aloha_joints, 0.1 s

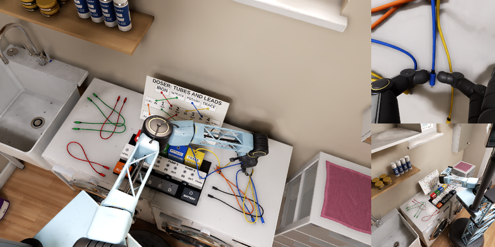R joints -30 105 -77 79 -73 -78 72, 805 -97 8, 2 8 -100, 57 82 8, 14, tips 0 -20 158, 30 122 159, 0 18 160, -30 124 157. Torso joints 765. Base. Camera 169 -161 1401, 39 28 -88, 64 -76 5
[-0.528, 1.840, -1.348, 1.380, -1.271, -1.360, 1.253, 0.09, 0.000, -0.020, 0.158, 0.030, 0.122, 0.159, 0.000, 0.018, 0.160, -0.030, 0.124, 0.157, 0.765, 0.000, 0.000, 0.000]

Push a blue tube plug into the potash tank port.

[-0.529, 1.840, -1.348, 1.380, -1.271, -1.360, 1.252, 0.03, 0.000, -0.016, 0.158, 0.030, 0.124, 0.157, 0.000, 0.013, 0.160, -0.030, 0.124, 0.157, 0.765, 0.000, 0.000, 0.000]
